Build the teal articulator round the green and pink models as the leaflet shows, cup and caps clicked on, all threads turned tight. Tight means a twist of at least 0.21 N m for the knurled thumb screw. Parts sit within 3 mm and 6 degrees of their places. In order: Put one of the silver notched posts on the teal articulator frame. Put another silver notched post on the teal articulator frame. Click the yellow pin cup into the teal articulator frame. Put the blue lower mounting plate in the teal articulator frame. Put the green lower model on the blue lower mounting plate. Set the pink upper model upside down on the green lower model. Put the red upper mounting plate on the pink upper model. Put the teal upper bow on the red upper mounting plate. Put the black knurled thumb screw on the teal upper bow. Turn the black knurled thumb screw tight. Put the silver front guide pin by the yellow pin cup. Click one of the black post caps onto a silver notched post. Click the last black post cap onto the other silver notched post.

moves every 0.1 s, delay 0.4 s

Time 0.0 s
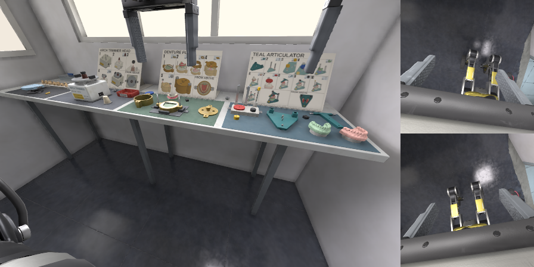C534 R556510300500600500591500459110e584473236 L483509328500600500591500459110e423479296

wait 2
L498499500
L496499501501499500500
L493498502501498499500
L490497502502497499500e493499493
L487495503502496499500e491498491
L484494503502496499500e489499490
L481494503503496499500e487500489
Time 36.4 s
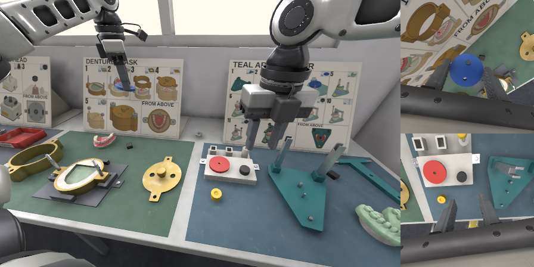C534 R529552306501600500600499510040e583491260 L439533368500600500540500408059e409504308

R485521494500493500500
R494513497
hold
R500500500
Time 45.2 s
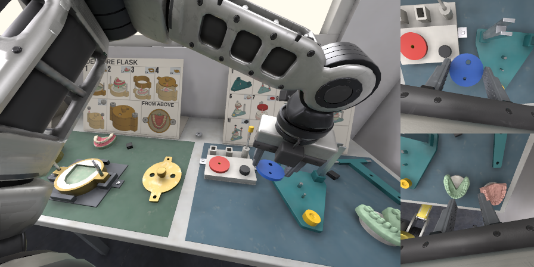C534 R601549283500600500598500522039e620505214 L548563304507596526592504462059e478487305

L507507500501499498500
hold
L500500501
hold
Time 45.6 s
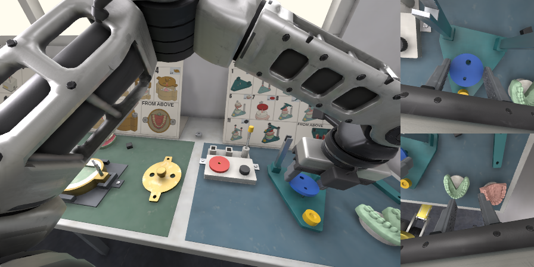C534 R601549283500600500598500522039e620505214 L563570301508595529595501470059e492493299

L500501500
L500503500
L500505500
L500505500
L500505499
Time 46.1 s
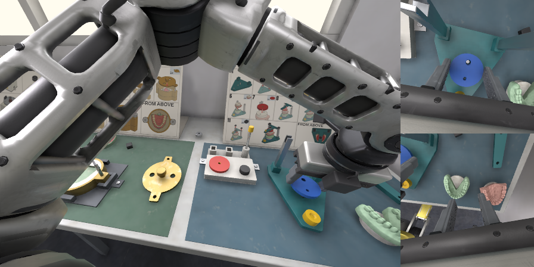C534 R601549283500600500598500522039e620505214 L563571301509595529595500470059e492493299

L500505499
L500505500
L500504500
L500504500
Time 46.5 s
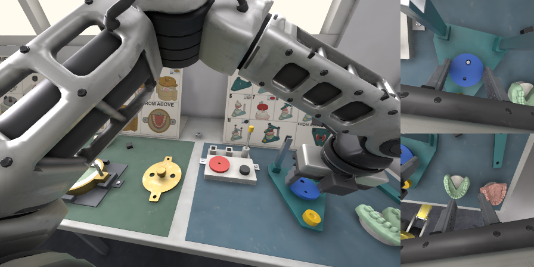C534 R601549283500600500598500522039e620505214 L563573301509595530595500470059e493494300

L500505500
L500504500
hold
hold
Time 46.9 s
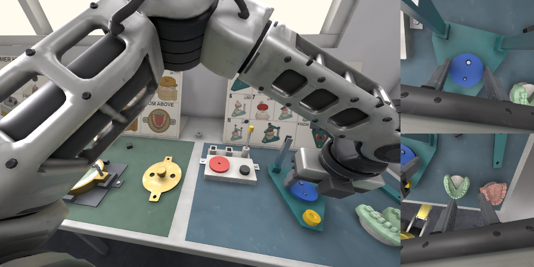C534 R601549283500600500598500522039e620505214 L563575301509595529595500470059e493495300

L500501500500500501514
hold
hold
hold
R498503500500503500516 L498492501499500500500
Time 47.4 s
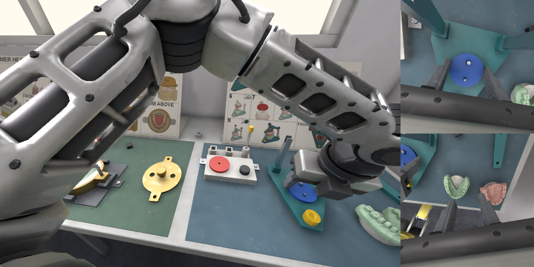C534 R601549283500600500598500522039e620505214 L563576301509595529595500470063e494495300

R494510500500508500500 L495479502
R488518499500514500528 L481475508497499500500
R484524498500520500500 L460482516494499502500e459487519
R485526498500520500508 L446489522491500503500e447490524
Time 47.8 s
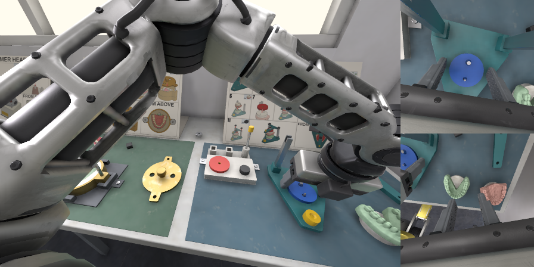C534 R601550283500600500598500520056e620505215 L563575301508595529595501470073e493495300

R490525499500514500500 L441493524491500503500e441496524
R495518499500507501500 L440495524491500503500e440502521
R497509499 L440496524490500503500e440506517
R499501500 L442495523491500503500e443508512
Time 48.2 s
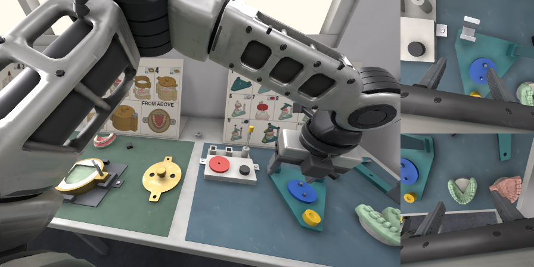C534 R595559283501600500600499495092e621506215 L548567307506598521596500471073e477490307

L446495521492500503500e448509506
L456497517493500503500e459509502
L469498512495500503500
L481499508497500502500
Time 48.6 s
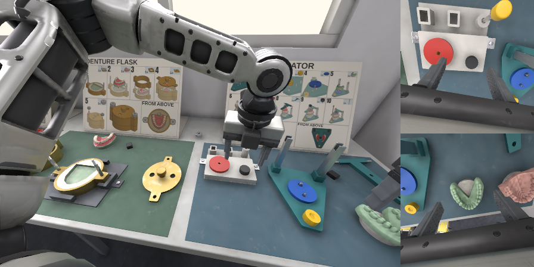C534 R594564282500600500599500488092e621508216 L522564317503600508596499470073e451492315

hold
hold
hold
L500500500
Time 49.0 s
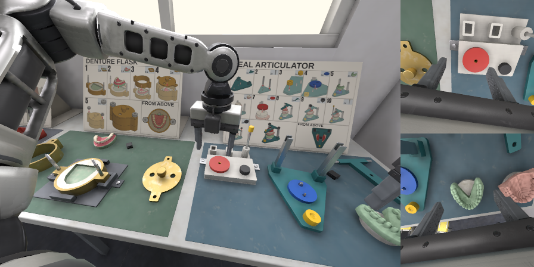C534 R594564283500600500599500488092e621507216 L508563323500600500595500470073e437495315

R500502500
R500511500
R500520500500499499500
R500525501
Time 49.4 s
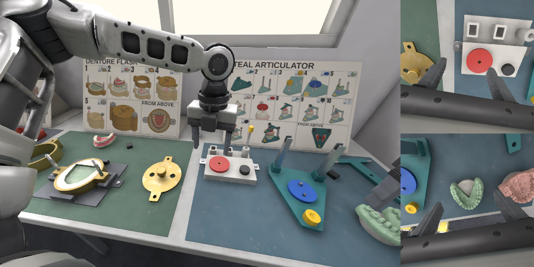C534 R594564283500600500599500489092e621507216 L508563323500600500595500470073e437495315

R500525500e502505502
R500522500e501504502
R500517500e501504502
R500510500
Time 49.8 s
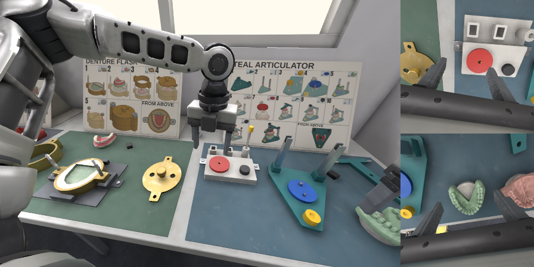C534 R594571283501600500599499489092e622510217 L508563323500600500595500470073e437495315

hold
hold
R500500500500500500460
R500500500500500500460
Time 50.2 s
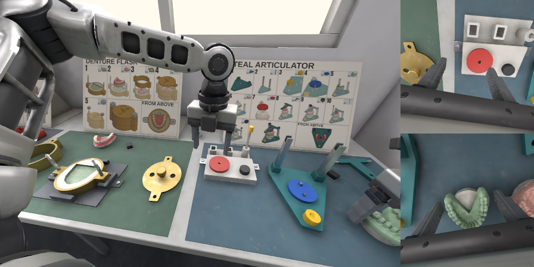C534 R594579283501600500599499489092e622511218 L508563323500600500595500470073e437495315

R500500500500500500460
R500500500500500500490
R500500500500500500490
R500500500500500500490
hold
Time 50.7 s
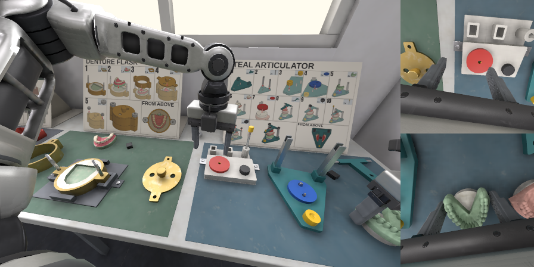C534 R594579283501600500599499489072e622512218 L508563323500600500595500470073e437495315

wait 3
R499486501
R496473503500501500500
R484469510500503500500
R471473518500506500500
R460484525500507500500e482478536
R454495528500508501500e477481542
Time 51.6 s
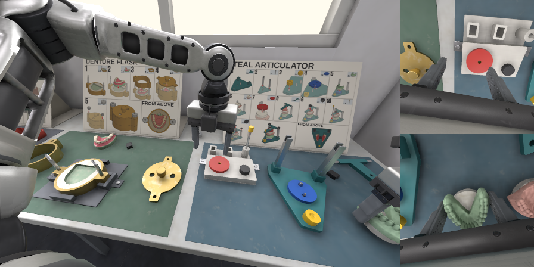C534 R593573283501600500599499489072e622510218 L508563323500600500595500470073e437495315

R454501528500508501500e476487542
R458503525500507501500e476492538
R470508518501505500500
R483513510501503500500
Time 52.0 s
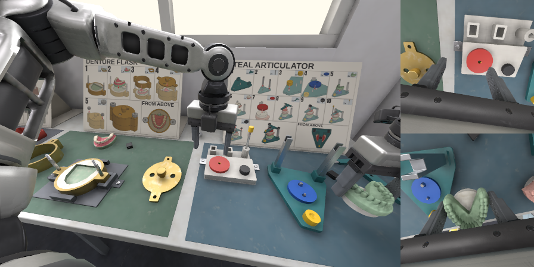C534 R577566293501600500598499479072e614501232 L508563323500600500595500470073e437495315

R494509504
hold
R500500500
hold
